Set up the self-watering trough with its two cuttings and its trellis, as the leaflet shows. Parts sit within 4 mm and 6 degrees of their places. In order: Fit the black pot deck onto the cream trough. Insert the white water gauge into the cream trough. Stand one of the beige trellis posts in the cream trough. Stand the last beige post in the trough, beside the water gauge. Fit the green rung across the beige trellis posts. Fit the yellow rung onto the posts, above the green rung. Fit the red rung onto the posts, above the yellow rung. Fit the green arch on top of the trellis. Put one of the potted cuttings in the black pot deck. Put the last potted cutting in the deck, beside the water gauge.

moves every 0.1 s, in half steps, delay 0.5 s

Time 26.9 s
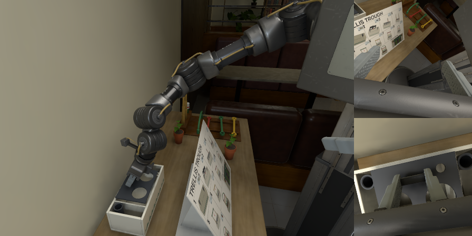C528 R457642388457590509521500598039e513553434 L577544323489554583592475529110e632529230

R500504500496500496500
R500508498494502494500
R500510498
R500510498
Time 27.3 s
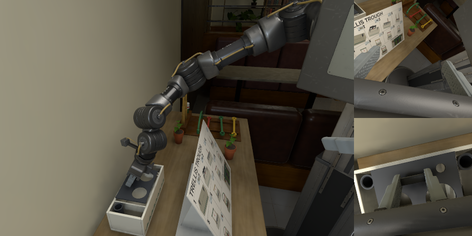C528 R457642388457590509520500598039e513554434 L577544323489554583592475529110e632529230

R500508502
R498504504
hold
R500500502
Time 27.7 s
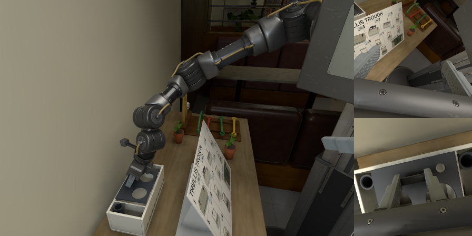C528 R457643387460591507521502598039e513554433 L577544323489554583592475529110e632529230

R500504500
R500508500
R500508500502500502500
R502506500504500504500
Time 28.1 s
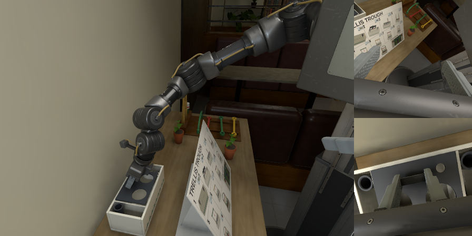C528 R457645388460591507521502598039e513554433 L577544323489554583592475529110e632529230

R502504498504500504500
R502504498
hold
R500502500500500500500
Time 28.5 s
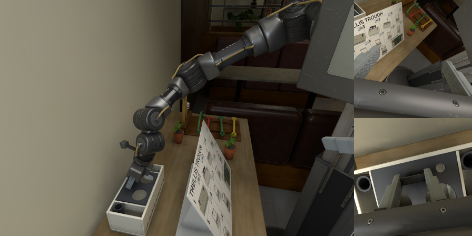C528 R457646388459591507521502598039e514555433 L577544323489554583592475529110e632529230

hold
R500502500500500500500
hold
R500502500500500500519
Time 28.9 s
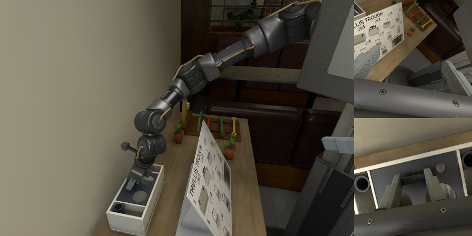C528 R457646388457590509521500598039e514555432 L577544323489554583592475529110e632529230

hold
hold
hold
hold
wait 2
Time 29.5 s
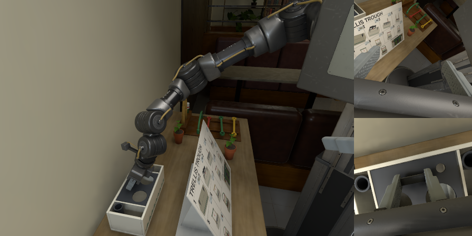C528 R457647388457590509521500598046e514556432 L577544323489554583592475529110e632529230

hold
R506488498
R514470496
R520458506
R522460522
R528468548
R534476580500502500500
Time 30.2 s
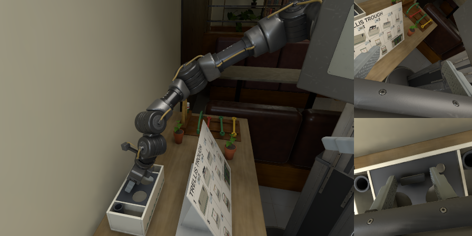C528 R457647388457590509521500598058e514556432 L577544323489554583592475529110e632529230

R540480606
R548484620500502502500
R552486622500502502500
R556488620502502502500
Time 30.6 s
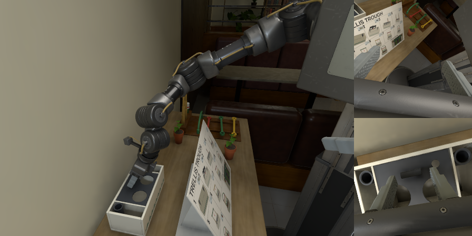C528 R461639390457590509521500598058e513553440 L577544323489554583592475529110e632529230

R558488618502502500487
R560490618500502502500
R560492620500504502500
R562494620500504502500
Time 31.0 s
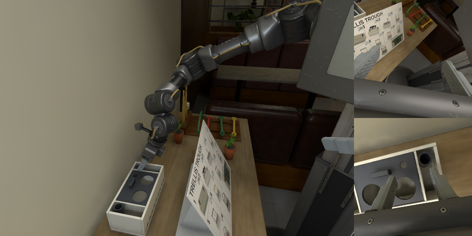C528 R468636407456589510522500598058e516549456 L577544323489554583592474529110e632529230

R562492616500504502500
R566492618502504504500
R564492618502506504500
R564494618502508504500
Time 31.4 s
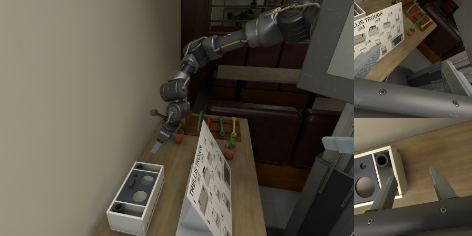C528 R479633430455589511524500597054e524541478 L577544323489554583592474529110e632529230

R562496618500508504500
R562496620500508504500
R558494620502510506500
R556494622502510506500
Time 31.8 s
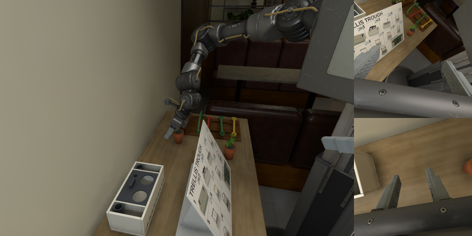C528 R492632454454588513526500596045e534528495 L577544323489554583592475529110e632529230

R554496622502510506500
R552496624502512506500
R550498624502512506500
R546500624502512504500
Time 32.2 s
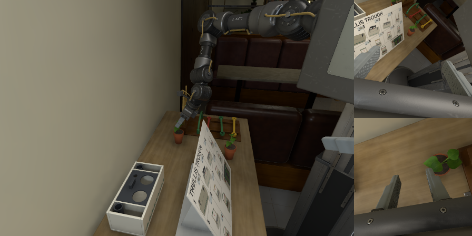C528 R506631480452586516532500595045e542512503 L577544323489554583592475529110e632529230

R540502626502510504500
R536504628502510504500
R530508630502508504500
R522510632502508504500
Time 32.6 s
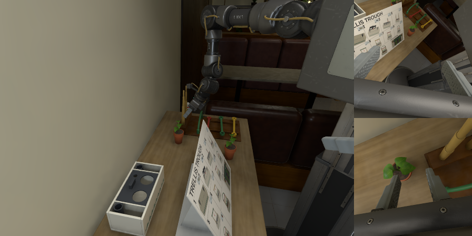C528 R516630504450584522539500592045e544508505 L577544323489554583592475529110e632529230

R510518628502508502500
R496528618502508502500
R486536596502506502500e518576496
R480538566502504502500
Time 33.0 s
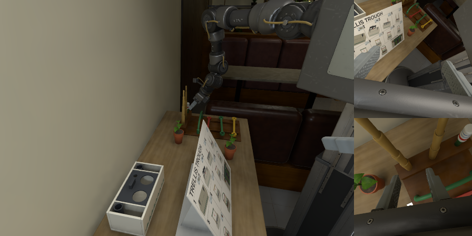C528 R524631529450583526546500589045e546512506 L577544323489554583592475529110e632529230

R478530534
R488516514
hold
hold
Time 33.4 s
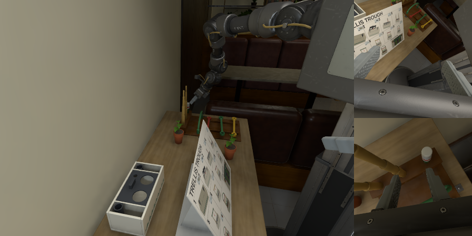C528 R526634551450582528549500587045e548521506 L577544323489554583592475529110e632529230

hold
hold
hold
hold
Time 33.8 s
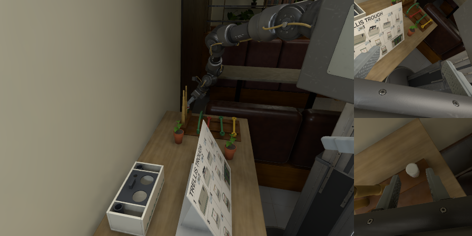C528 R523640560450581529550500586045e551532505 L577544323489554583592475529110e632529230

R490516506
R478534512502500500500
R474544516
R476538514
R486524510
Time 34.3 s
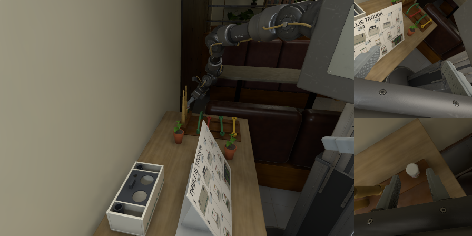C528 R523640560450581530551500586045e551532505 L577544323489554583592475529110e632529230

hold
R500500500
R500498498500500502474
hold
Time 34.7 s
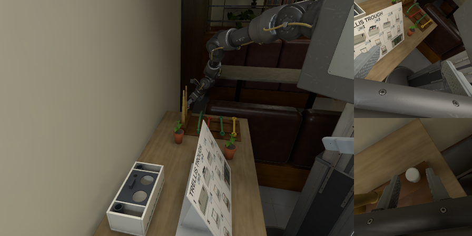C528 R519645562450581530551499586045e553538504 L577544323489554583592475529110e632529230

hold
R500500502
hold
hold
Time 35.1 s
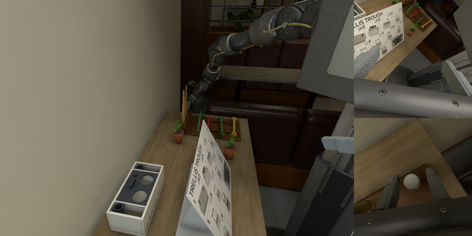C528 R517648563450581530551499586045e555543503 L577544323489554583592475529110e632529230

hold
hold
hold
R498502502
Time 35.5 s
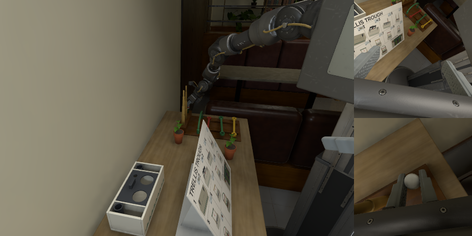C528 R517648563449581530551500586022e555543503 L577544323489554583592475529110e632529230

hold
R500502500
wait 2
R500476500
R500452500
R498434502
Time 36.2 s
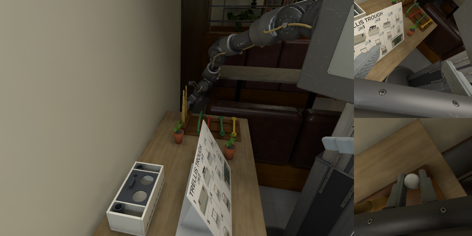C528 R517648563449581530551500586022e555544503 L577544323489554583592475529110e632529230

R504438494
R514456478500496498500
R526478456500490498500
R532496426500482500500
R532500400500474500500
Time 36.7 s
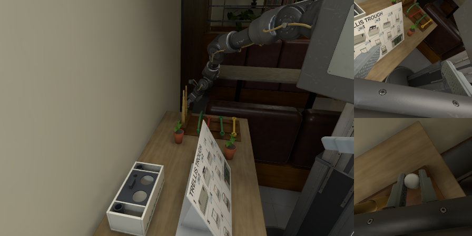C528 R517644563449580530551500586022e553539504 L577544323489554583592475529110e632529230

R526502376498464500500
R514496362498456500500
R500492354498448500500
R488488354500442500500
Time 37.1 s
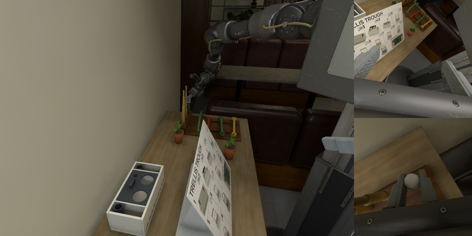C528 R520635559449581529548499588022e549527506 L577544323489554583592475529110e632529230

R478486356498438500500
R472484358498436500500
R464480360498436500500
R460478362498436500500
